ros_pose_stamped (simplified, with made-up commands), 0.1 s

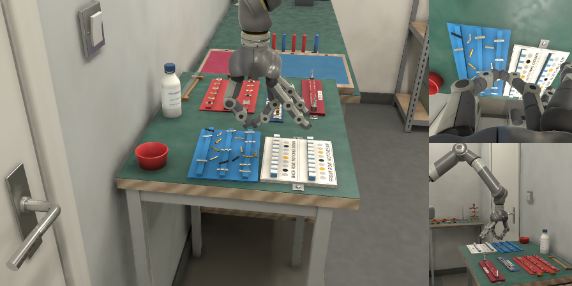R 500 -302 81, -1 0 -100, -99 13 1, 0, tips 0 -14 174, 30 120 160, 0 5 174, -30 117 164. Base. Camera 636 616 536, -4 -87 -49, -100 5 -1
pose: {position: {x: 0.5004, y: -0.3018, z: 0.0812}, orientation: {x: 0.661, y: -0.750, z: -0.004, w: 0.002}}
gripper: {position: 0.0000}
thumb: {thumb_x: 0.0000, thumb_y: -0.0137, thumb_z: 0.1735}
index: {index_x: 0.0303, index_y: 0.1199, index_z: 0.1602}
middle: {middle_x: 0.0000, middle_y: 0.0054, middle_z: 0.1745}
ring: {ring_x: -0.0303, ring_y: 0.1166, ring_z: 0.1639}
base: {forward: 0.0000, left: 0.0000, turn_left: 0.000}

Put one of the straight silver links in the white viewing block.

pose: {position: {x: 0.5014, y: -0.3133, z: 0.0690}, orientation: {x: 0.674, y: -0.738, z: 0.001, w: 0.001}}
gripper: {position: 0.0068}
thumb: {thumb_x: 0.0000, thumb_y: -0.0167, thumb_z: 0.1753}
index: {index_x: 0.0303, index_y: 0.1230, index_z: 0.1584}
middle: {middle_x: 0.0000, middle_y: 0.0139, middle_z: 0.1777}
ring: {ring_x: -0.0303, ring_y: 0.1206, ring_z: 0.1599}
base: {forward: -0.0001, left: 0.0000, turn_left: -0.001}
